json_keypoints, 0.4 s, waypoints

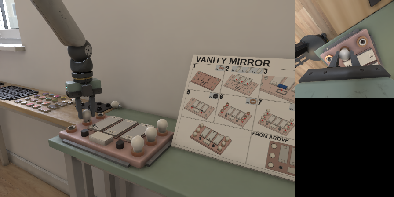R 365 355 779, 0 0 -100, 91 41 0, 33. Base. Camera 489 -390 1061, 12 95 -30, 99 -13 -1
{"arm": {"points": [365.4, 354.4, 899.5, 341.0, 343.7, 779.5, 389.0, 365.4, 779.4]}, "base": [0.0, 0.0, 0.000]}

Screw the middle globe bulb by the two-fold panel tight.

{"arm": {"points": [365.1, 354.1, 898.3, 344.4, 364.8, 778.3, 385.4, 344.3, 778.2]}, "base": [-0.1, 0.0, 0.000]}
